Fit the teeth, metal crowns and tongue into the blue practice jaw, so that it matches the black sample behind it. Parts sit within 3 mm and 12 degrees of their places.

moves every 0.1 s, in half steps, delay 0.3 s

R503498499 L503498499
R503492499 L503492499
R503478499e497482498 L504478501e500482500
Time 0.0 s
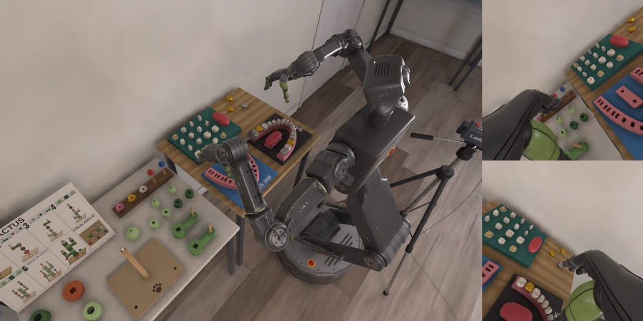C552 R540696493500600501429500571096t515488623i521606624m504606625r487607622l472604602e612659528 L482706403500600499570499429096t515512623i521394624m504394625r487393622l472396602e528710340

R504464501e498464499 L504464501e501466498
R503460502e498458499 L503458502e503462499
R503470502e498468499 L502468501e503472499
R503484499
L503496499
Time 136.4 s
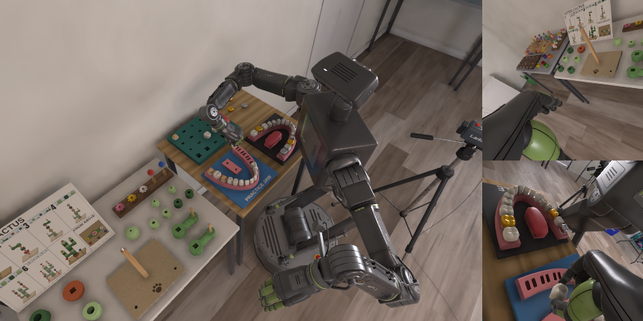C552 R496751467499600500600501496011t515529624i515565625m506545563r490542557l478542551e506700530 L532698298501600500598499518096t515512623i521394624m504394625r487393622l472396602e610702301

R565520465500452500500e472496442
R541534479500472500500
R515540496
R503526502
hold
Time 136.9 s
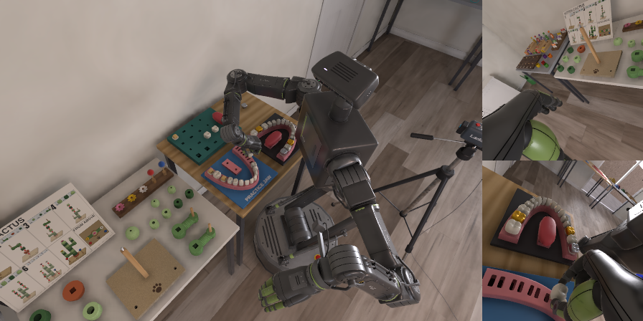C552 R514756456499600500588501547011t515529624i515565625m506545563r490542557l478542551e498700513 L532698298501600500598499518096t515512623i521394624m504394625r487393622l472396602e610702301

R501500503
hold
hold
R502502501498502499500
R499506502
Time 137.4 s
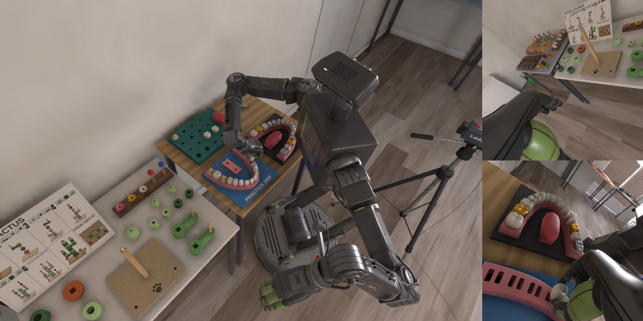C552 R515760456499600500588500547011t515529624i515565625m506545563r490542557l478542551e498702513 L532698298501600500598499518096t515512623i521394624m504394625r487393622l472396602e610702301

R499508502498502499500
R502508501
R503510502
R503510502
R501510503
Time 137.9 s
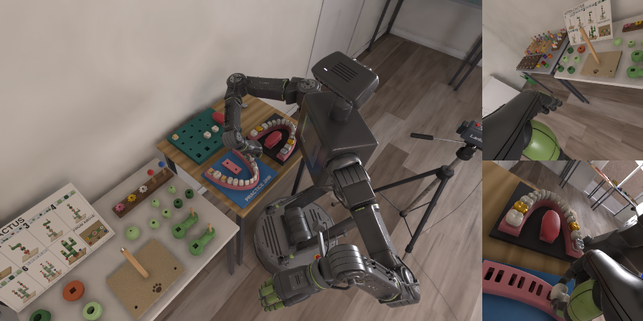C552 R514761456500600499589500546011t515529624i515565625m506545563r490542557l478542551e498703513 L532698298501600500598499518096t515512623i521394624m504394625r487393622l472396602e610702301

R501510503
R502510501t502508498
R502510501
R502510501
R502508501
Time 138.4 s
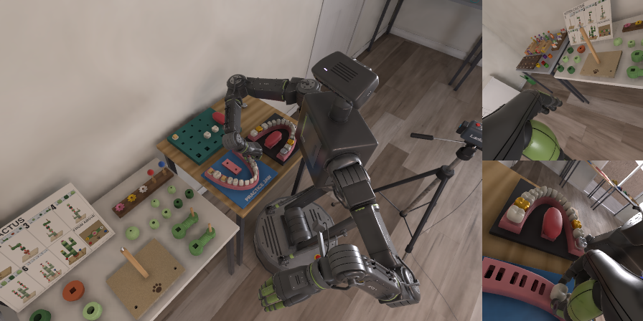C552 R514765456500600499589500546011t515529624i515565625m506545563r490542557l478542551e499705513 L532698298501600500598499518096t515512623i521394624m504394625r487393622l472396602e610702301

R502506501
R501504503
hold
Rt500507498
hold
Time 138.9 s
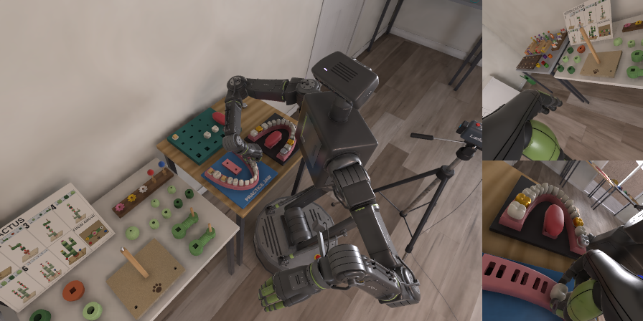C552 R515767456500600499589500546011t516529624i515565625m506545563r490542557l478542551e499706513 L532698298501600500598499518096t515512623i521394624m504394625r487393622l472396602e610702301

hold
R501500503t500504499i501496499
Rt500501500i500499500
R501498503t500498500i500502500
R501494503t500496500i500504500
R501476503t500491500i500510500m500500502r500499502l500499501
R498458503500504500500t500490500i500510500m500499506r500497503
R485452514500520500500t500493500i500507500m500500506r500499506l501498505
R469458527500538500500m500500506l501499504
R459472535500554500500m500500505r500500503e525476559
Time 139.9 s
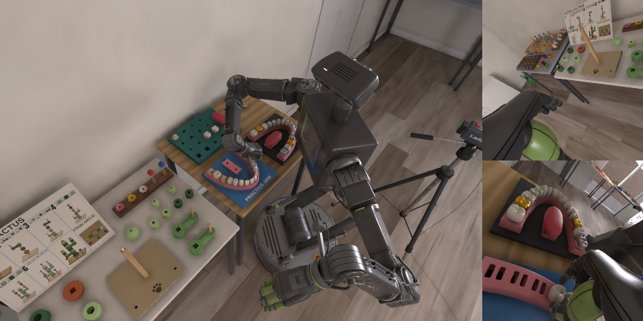C552 R514763456500600499589500546021t515522624i515572626m506544564r490541558l478541552e499705513 L532698298501600500598499518096t515512623i521394624m504394625r487393622l472396602e610702301

R455488537500564500500m500499504r500500502l500500502e532482563
R455496537500566500500m500500503r500500502e536490561
R456498536500566500500r500500502l500500502e538494558
R456498536500566500500m500500501r500500502l500500502
R456500536500568500500
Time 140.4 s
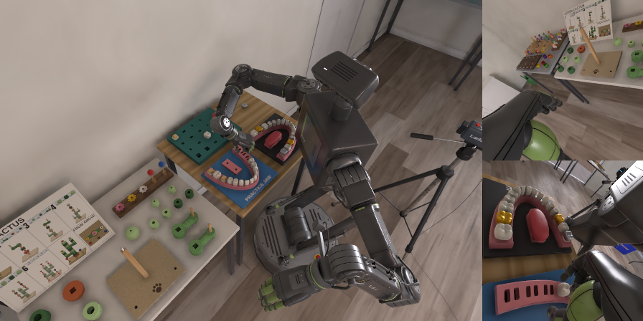C552 R505756463500600499600500503028t515517624i515576625m506543573r490540563l479540556e504700526 L532698298501600500598499518096t515512623i521394624m504394625r487393622l472396602e610702301

R458498537500566500500
R457498538500566500500l500500501
R455498537500566500500
R456500536500566500500
R456500536500566500500e538486533
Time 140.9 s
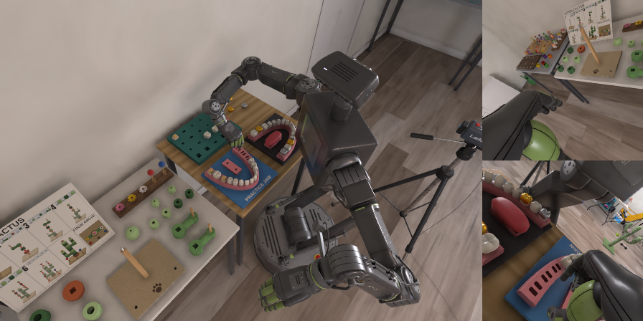C552 R493756472500600500583500444028t515517624i515576625m506544574r490540566l478539559e514699539 L532698298501600500598499518096t515512623i521394624m504394625r487393622l472396602e610702301

R456498536502566501500
R456498536502566501500
R456498536500566500500
R456498536499566502500
R455498537499566502500
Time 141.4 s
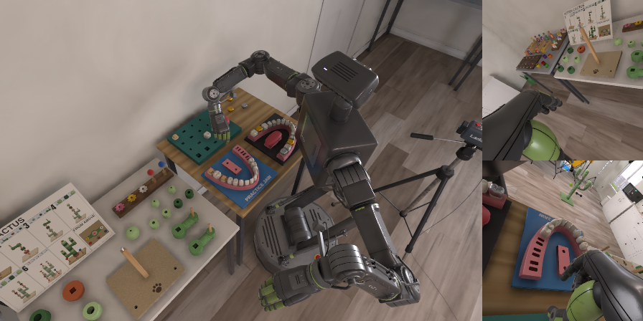C552 R480756482500600500535500406028t515517624i515576625m506544574r490540566l478539559e524696549 L532698298501600500598499518096t515512623i521394624m504394625r487393622l472396602e610702301

R456500536500566500500
R455500534500568500500
R455502534502568501500
R457506534502564501500
R464514528500548500500
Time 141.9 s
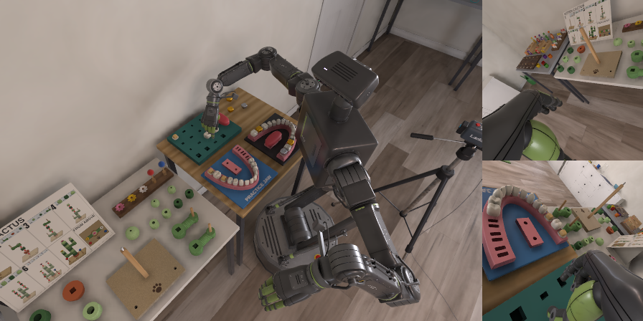C552 R468756492501600500474500404028t515517624i515576625m506544574r490540566l478539559e533695554 L532698298501600500598499518096t515512623i521394624m504394625r487393622l472396602e610702301

R474520521500532500500
R485514511500516500500
hold
hold
hold
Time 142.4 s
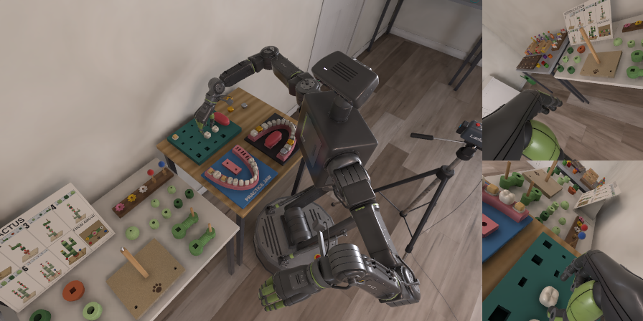C552 R458760499501600500434501425028t515517624i515576625m506544574r490540566l478539559e536695556 L532698298501600500598499518096t515512623i521394624m504394625r487393622l472396602e610702301

R503518499499500502500t500503500i500497500
R503536499t500507499i500492499m500500497r500500498l501500498e497504498
R502542497t500502500i500497500m499500500r499500500l501500500e491500496
R501534498t500499500i500501500m500500501r500500501e493506495
R500520500e497506498
R502506501
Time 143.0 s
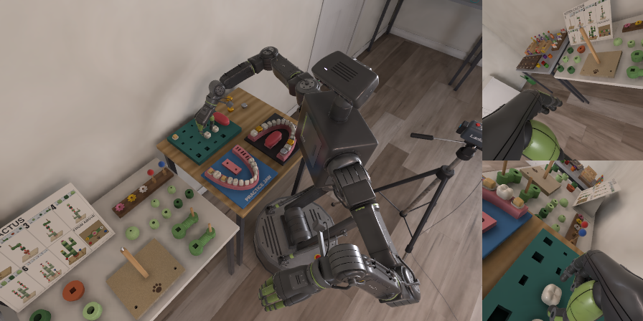C552 R459765499500600500434500425022t516521624i515572625m506544573r490540565l479539558e535695555 L532698298501600500598499518096t515512623i521394624m504394625r487393622l472396602e610702301

hold
hold
Rt500504500i500495500
hold
Rt500504500i500495500
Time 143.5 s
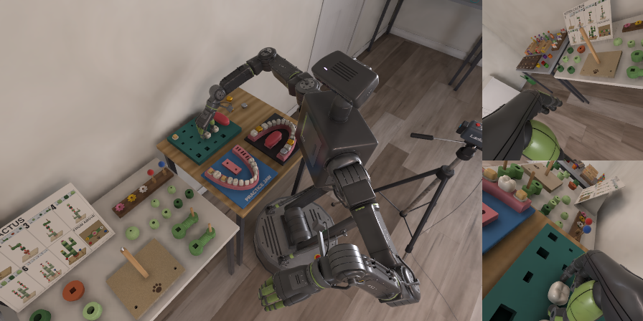C552 R459769499500600500434500425025t515519624i515574625m506543575r490540566l479539559e534696555 L532698298501600500598499518096t515512623i521394624m504394625r487393622l472396602e610702301

Rt500503500i500495500
Rt500503500i500495500
Rt500503500i500495500
Rt500501500i500498499
Rt500505499i501494498m500500498r500500498l500500499
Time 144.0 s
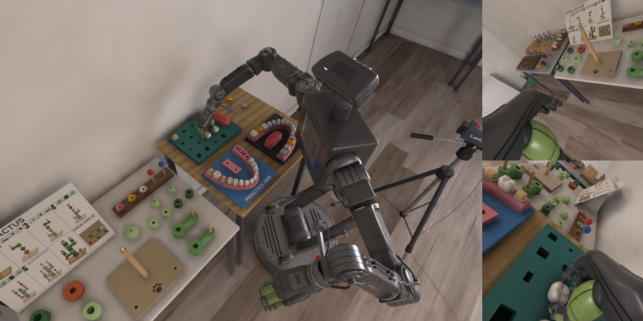C552 R459769499500600500434500425018t516523624i515568626m506543575r490540566l479539559e534696555 L532698298501600500598499518096t515512623i521394624m504394625r487393622l472396602e610702301

Rt500507499i501492498m500500497r500500497l500500497
hold
Rt500507499m500500497r500500497
Rm500500497r500500497l501501498
Rm500500497l501501498
R502496501m500500497r500500497l500501498
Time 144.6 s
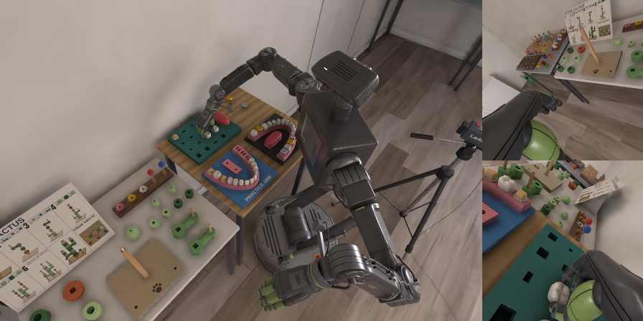C552 R459769499500600500434500425016t515524624i516567625m507544572r490540563l479539557e534696555 L532698298501600500598499518096t515512623i521394624m504394625r487393622l472396602e610702301

R502478501
R502458501499498502500m500500497r500500497l500500498
R504442498499486502500
R509436494500470500500m500500497r499501498l500501498
R517444490501454498500
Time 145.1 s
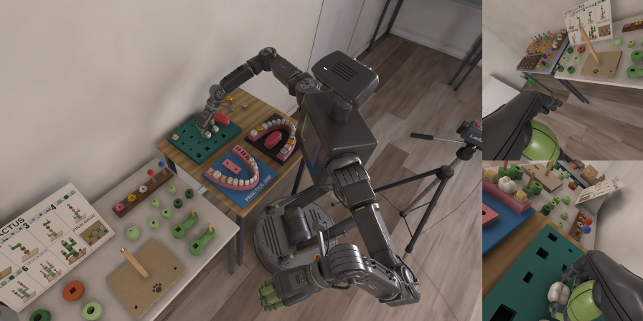C552 R459766499500600500434500425016t515524624i515567625m507544567r490540560l479541554e535695555 L532698298501600500598499518096t515512623i521394624m504394625r487393622l472396602e610702301

R526458484500444500500
R532472478500438500500m500501499r500502499
R537482474500436500500
R540490474500436500500
R542498473500438500500
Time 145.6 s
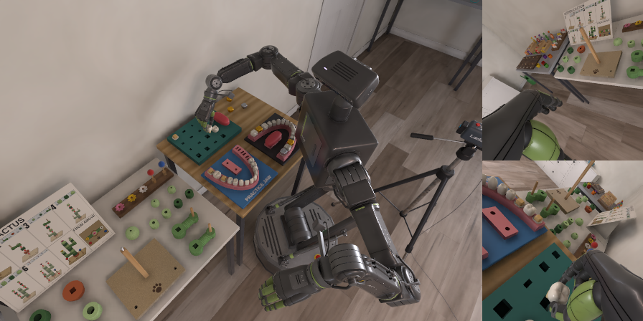C552 R463752496499600499465499406016t515524624i515567625m507544564r490541557l478542552e533694554 L532698298501600500598499518096t515512623i521394624m504394625r487393622l472396602e610702301

R541500472500438500500e468498480
R541500472500436500500
R540498474500438500500
R542498473500438500500
R541498475502438501500
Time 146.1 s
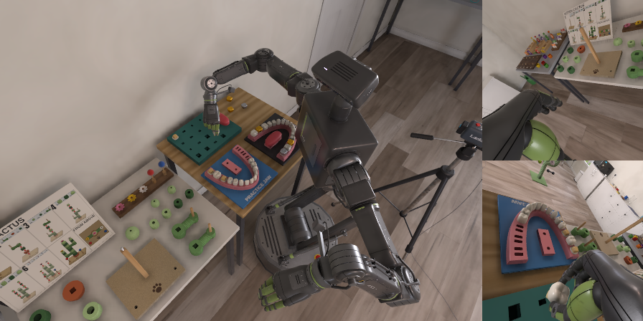C552 R473751489500600499518500402016t515524624i515567625m507545564r490543557l478542552e528695551 L532698298501600500598499518096t515512623i521394624m504394625r487393622l472396602e610702301

R542498473502438501500
R541498472501438498500
R541500472501438498500
R541500472500438500500e467498467
R541498475500438500500
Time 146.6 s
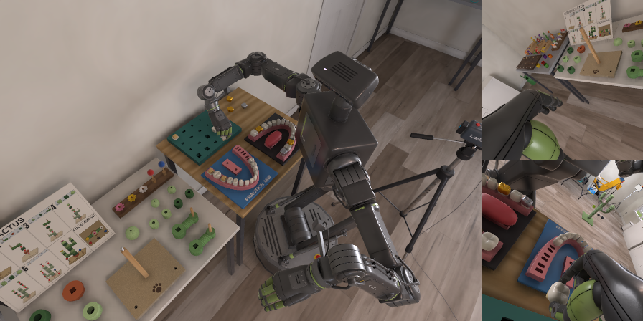C552 R483751481499600500569501428016t515524624i515567625m507545564r490543557l478542552e519696545 L532698298501600500598499518096t515512623i521394624m504394625r487393622l472396602e610702301

R541498475500436500500
R542498473500436500500
R542500473500438500500
R541500475500440500500
R540502474500438500500e468494451
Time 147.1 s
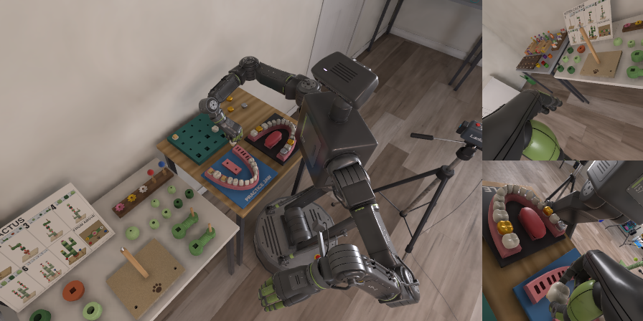C552 R494751473499600500598501479016t515524624i515567625m507545564r490543557l478542552e510697536 L532698298501600500598499518096t515512623i521394624m504394625r487393622l472396602e610702301

R541504472500440500500e467480449
R542510473500444500500e468470447
R539522478500452500500e473478450
R523534487500472500500
R509536497
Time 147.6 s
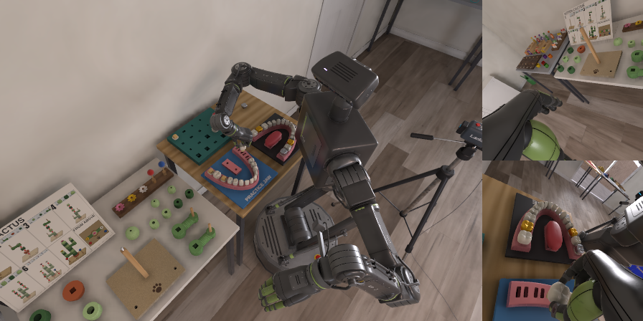C552 R505752466499600500593501536016t515524624i515567625m507545564r490543557l478542552e502696523 L532698298501600500598499518096t515512623i521394624m504394625r487393622l472396602e610702301

R501524503
R501508503500500500500
hold
hold
hold
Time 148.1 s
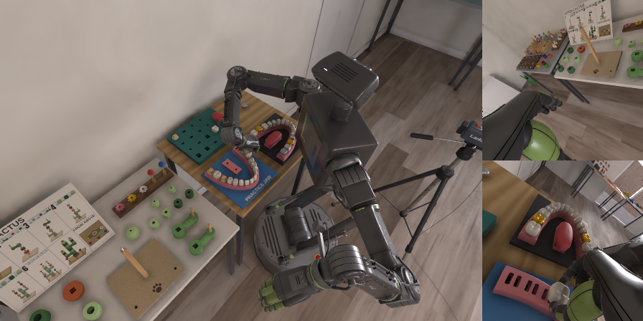C552 R510759462499600500582500557016t515524624i515567625m507545564r490543557l478542552e498696516 L532698298501600500598499518096t515512623i521394624m504394625r487393622l472396602e610702301

R502502504498502499500
R504504508
R503508507t501507498
R502510504
R502510501
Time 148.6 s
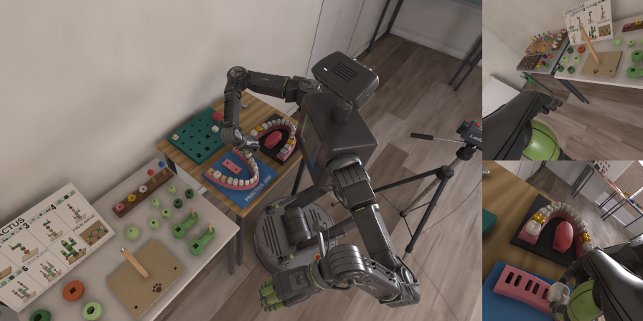C552 R510760462500600500583500556016t515524624i515567625m507545564r490543557l478542552e499696517 L532698298501600500598499518096t515512623i521394624m504394625r487393622l472396602e610702301

R502508501
R501510503
R501510503
R502510501
R503510502
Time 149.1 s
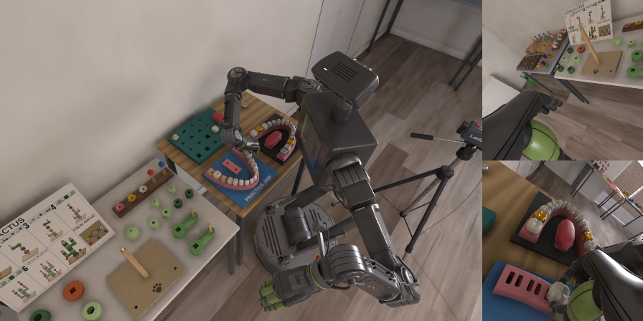C552 R511763463500600500583500556016t516524624i515567625m507545564r490543557l478542552e499698517 L532698298501600500598499518096t515512623i521394624m504394625r487393622l472396602e610702301

R503510502
R501508503
R499506502
R502504501
R502502501
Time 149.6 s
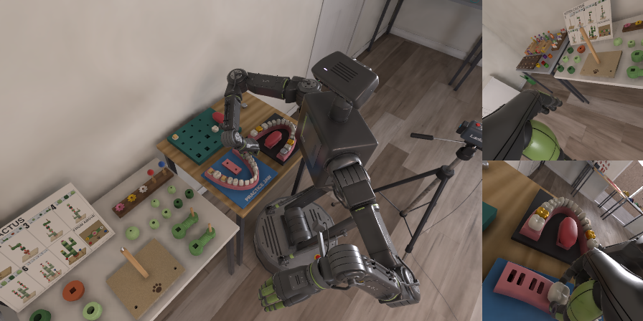C552 R511766463500600500583500556016t516524624i515567625m507545564r490543557l478542552e499700516 L532698298501600500598499518096t515512623i521394624m504394625r487393622l472396602e610702301

hold
R501498503
hold
R502500501
R502500501
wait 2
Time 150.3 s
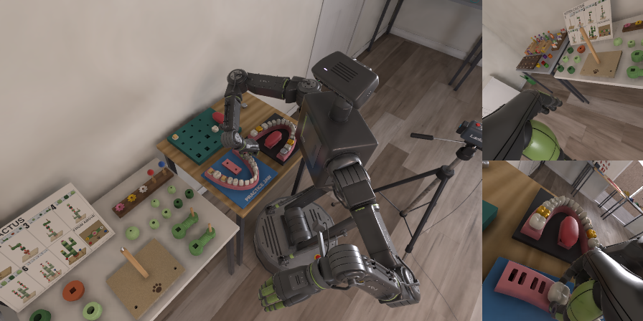C552 R511766463500600500583500556016t516524624i515567625m507545564r490543557l478542552e499700516 L532698298501600500598499518096t515512623i521394624m504394625r487393622l472396602e610702301

Rt500505499i500495499
R502498501t500501500i500499500
R502496501t500499500i500501500
R501492503t500497500i500503500
R501476503t500495500i500507500m500500501
R497460505500504500500t500493500i500509500m500499505r500498504l501498503
R475452512500518500500t499496500i500506500m500500506r500499504l500499503
R450458519500534500500m500500506r500499503l501497504
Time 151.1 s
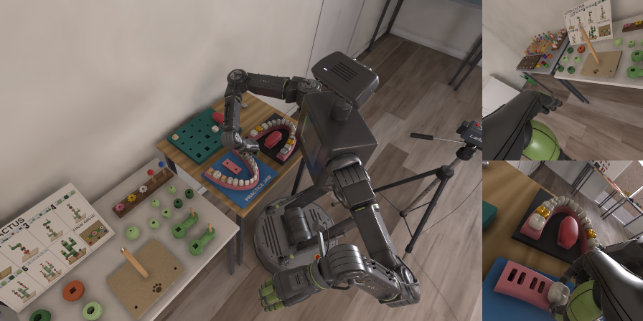C552 R511766463500600500583500556019t516523624i515568625m507545564r490543557l478542552e499700516 L532698298501600500598499518096t515512623i521394624m504394625r487393622l472396602e610702301

R436472526501550498500m500500506r500499506l500499505
R432490529501560498500r500499505
R430498527500564500500e517494531
R431500526500566500500r500500502e515496525
R431498526500566500500e513496521
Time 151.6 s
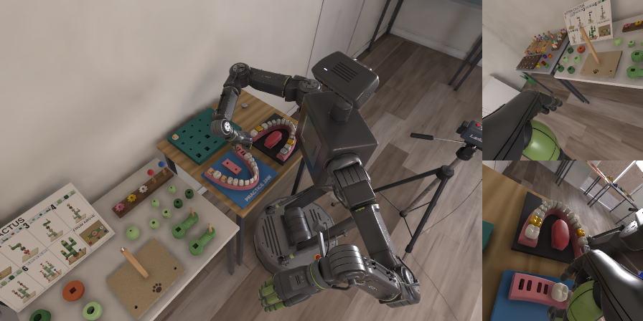C552 R502756466500600500593500536028t515517624i515576625m507544571r490541561l479539556e501695522 L532698298501600500598499518096t515512623i521394624m504394625r487393622l472396602e610702301

R431500526500564500500
R431500526502564501500
R431498526502564501500
R433500527499566502500
R433500527499566502500
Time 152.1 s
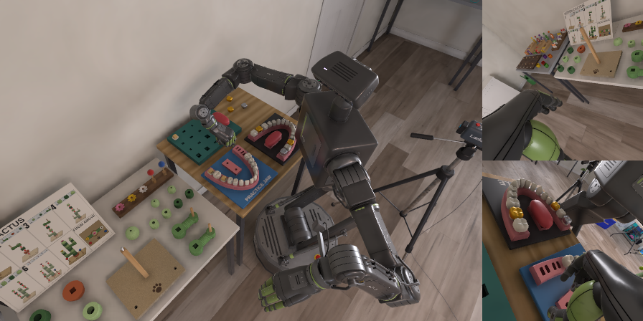C552 R483756473501600500597499476028t515517624i515576625m507544574r490540566l478539559e505695529 L532698298501600500598499518096t515512623i521394624m504394625r487393622l472396602e610702301

R433498527502564501500e504498508
R431498526502564501500e504498505
R431498526500564500500e502496504
R431500526500564500500
R431500526502564501500
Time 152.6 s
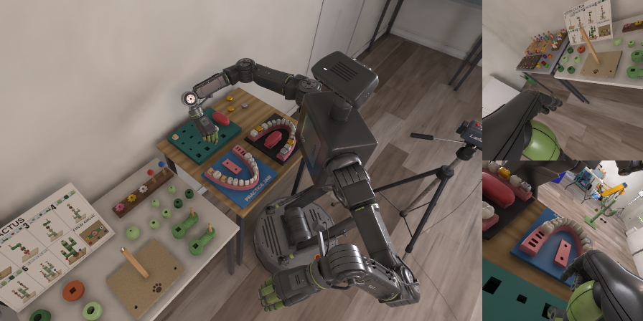C552 R462756480501600500561499421028t515517624i515576625m507544574r490540566l478539559e507696532 L532698298501600500598499518096t515512623i521394624m504394625r487393622l472396602e610702301

R431498526501566503500
R431498526501566503500
R431500526502564501500
R431500526500564500500
R431500526500566500500e497492493
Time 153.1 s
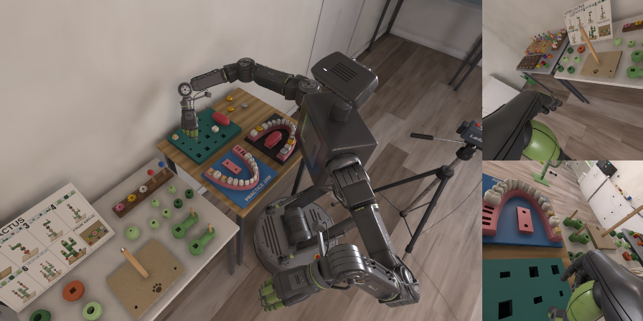C552 R445756486501600500511500401028t515517624i515576625m507544574r490540566l478539559e508696532 L532698298501600500598499518096t515512623i521394624m504394625r487393622l472396602e610702301

R433502524502564501500e489488488
R434504523502560501500
R448516520502544501500
R465520512501524503500
R484516506
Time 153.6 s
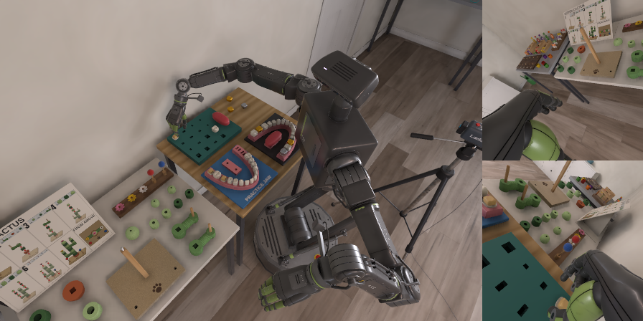C552 R426756493501600499452500412028t515517624i515576625m507544574r490540566l478539559e506695530 L532698298501600500598499518096t515512623i521394624m504394625r487393622l472396602e610702301

hold
hold
hold
R502516501t500505501i500495500
R503534499500502500500
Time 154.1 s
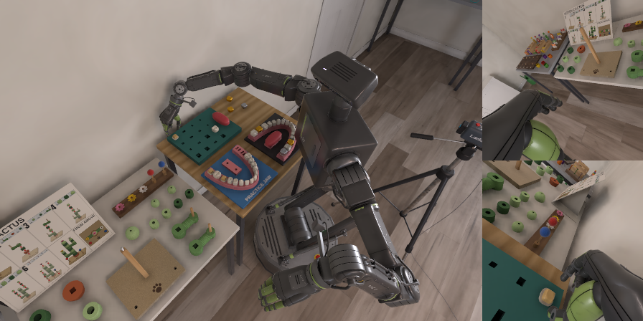C552 R417760496501600499434500425028t515517624i515576625m507544574r490540566l478539559e503697526 L532698298501600500598499518096t515512623i521394624m504394625r487393622l472396602e610702301

R503540499t500504500i500495500
R503532499t500501500i500499500
R503518499t500505499i500494499r500500499
Rt500503500i500498500m499500501r499500500
Rt500504499i500495499m499500500r500500499
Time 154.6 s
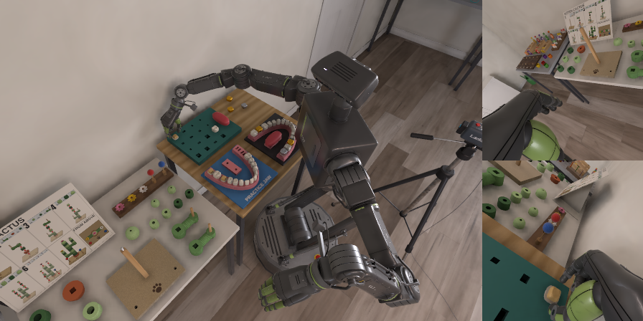C552 R417767496501600500433500425021t515522625i515571626m507544574r490540566l478539559e503701524 L532698298501600500598499518096t515512623i521394624m504394625r487393622l472396602e610702301

Rt500499500i500501500m500500501r500500501
Rt500504500i500496500
Rt500503501
hold
Rt500504500i500496500
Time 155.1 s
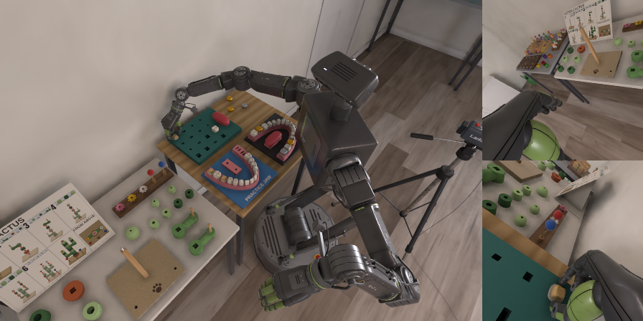C552 R418768496500600500433500425016t515525624i515568625m506544574r490540566l478539559e503702524 L532698298501600500598499518096t515512623i521394624m504394625r487393622l472396602e610702301

Rt500505500i500496500
Rt500505500i500496500
Rt500502499i500498499
Rt500506498i501494498m500500498r500500498l501500499
Rt500508497i501492497m500500497r500500497l501500497
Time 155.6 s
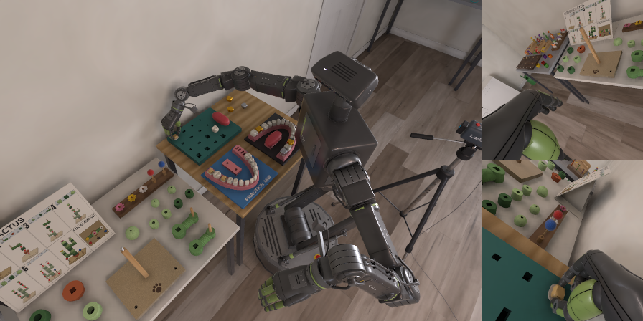C552 R418768496500600500433500425009t515530625i515563626m507544575r490540566l478539559e503702524 L532698298501600500598499518096t515512623i521394624m504394625r487393622l472396602e610702301

Ri501493498
Ri501493498m500500497r500500497
Rm500500497r500500497l500500498
Rm500500497l500501498
R502494501t501507498m500500497r500500497l501501498
R502476501m500500497r500500497l501501498
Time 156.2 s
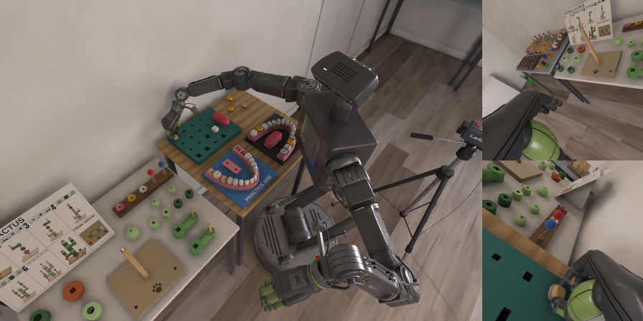C552 R418768496500600500433500425007t515531624i515562625m507544571r490540563l479539556e503702524 L532698298501600500598499518096t515512623i521394624m504394625r487393622l472396602e610702301

R504454501
R514432497m500500497r500501498l500501498
R526422494500496500500e521450536
R544436489500478500500
R559460485500458500500m500501498r499501499l500500499
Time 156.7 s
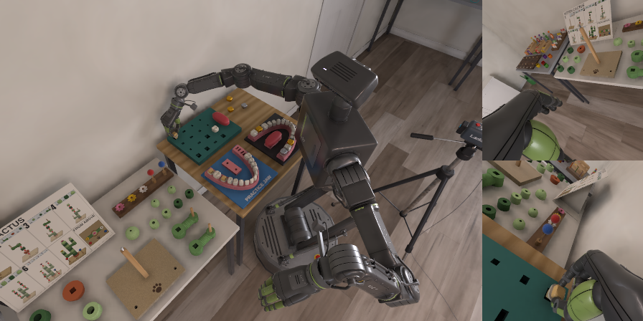C552 R418762496500600500433500425007t515531624i515562625m507544567r490540559l479541553e504699526 L532698298501600500598499518096t515512623i521394624m504394625r487393622l472396602e610702301

R563482482500444500500
R560492483500438500500
R560498483500436500500r500502499
R563500482498436499500e499502497
R562498484498436499500e493498493
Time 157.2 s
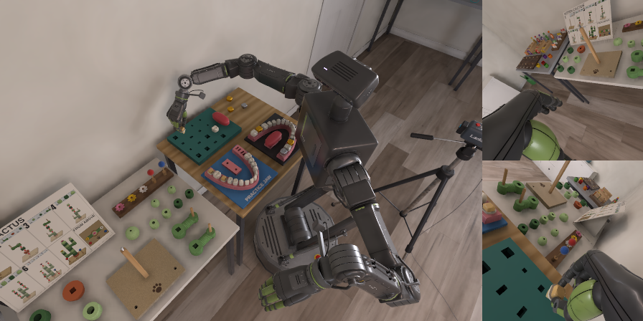C552 R431750492500600501461500408008t515531624i515562625m507545564r490541557l479541551e509692534 L532698298501600500598499518096t515512623i521394624m504394625r487393622l472396602e610702301

R562498484500436500500
R563500482500436500500
R563498482500436500500
R560498483501436498500
R560498483501436498500e487492487
